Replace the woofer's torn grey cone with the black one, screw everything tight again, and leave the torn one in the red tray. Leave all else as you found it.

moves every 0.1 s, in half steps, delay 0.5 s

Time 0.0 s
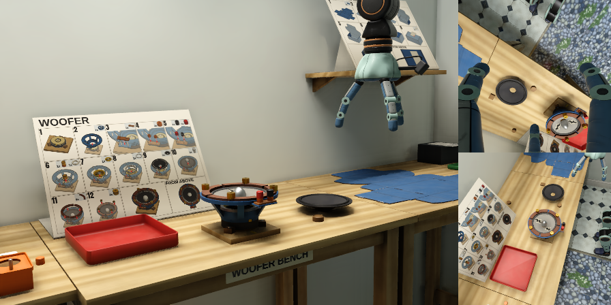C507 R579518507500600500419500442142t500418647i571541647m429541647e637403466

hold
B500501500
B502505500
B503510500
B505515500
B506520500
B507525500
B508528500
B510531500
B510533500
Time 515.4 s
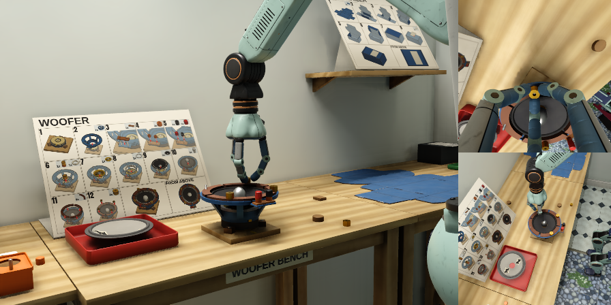C507 R508549523500600500558500418014t500485647i513507647m486508647e556430476

R500500500500582500500t500507497i493496496m508495496
R500500500501598502500t500507497i492497496m508494496
R500500500501604502500t500508496i490496495m508493495
R500500500500604500500t500508496i489496494m509492494
R500500500500604500500t500509496i488496494m510491494
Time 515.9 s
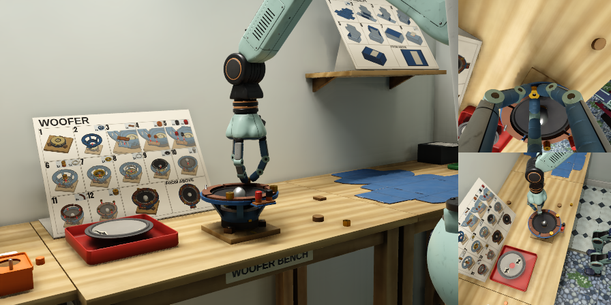C507 R508550523500600500552500414012t500486647i511506646m487508647e556430476

R500500500500602500500
R500500500500604500500m509491494
R500500500498604501500
R500500500498602501500
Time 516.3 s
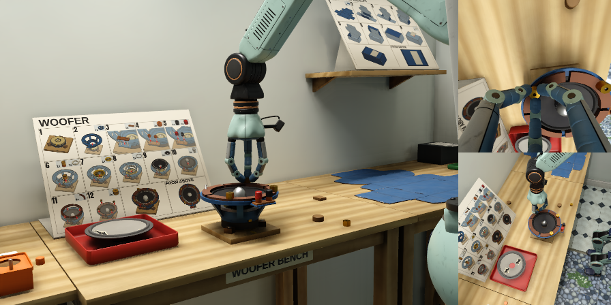C507 R508550523500600500480500402011t500486646i512506646m488508646e556430476

R500500500500604500500
R498500501500602500500
R498500501500602500500
R501500502500602500500
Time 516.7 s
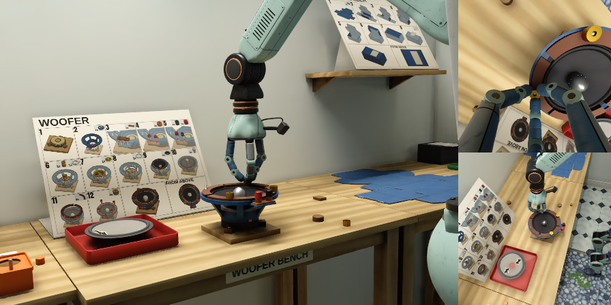C507 R508550523500600500417500445011t500487646i512506646m488508646e556430476

R501500502501604502500
R500500500501604502500i487497494m509490494
R500500500500602500500
R501500502500602500500
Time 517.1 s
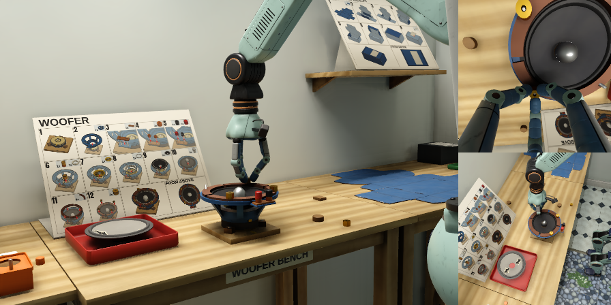C507 R508550523500600500402500520011t500487646i512506646m488508646e556430476

R501500502500604500500
R503500501501602502500
R503500501501602502500
R502500499500604500500
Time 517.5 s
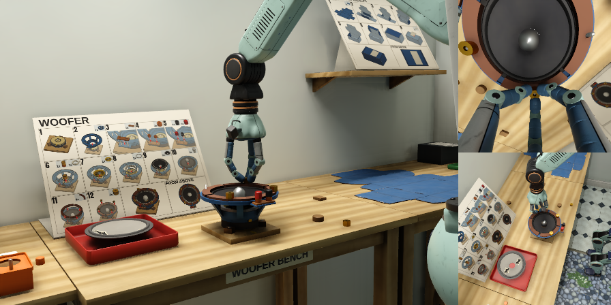C507 R508550523500600500445500584011t500487646i512506646m488508646e556430476

R502500499500602500500
R502500499500604500500
R502500499501604502500
R502500499501604502500
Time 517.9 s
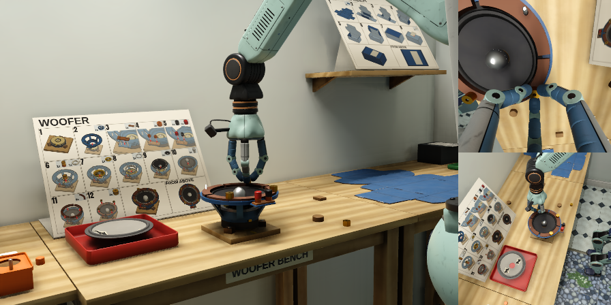C507 R508550523500600500521500598011t500486647i511506646m488507646e556430476

R502500499500602500500
R502500499498604501500
R501500497500604500500
R499500498500596500500
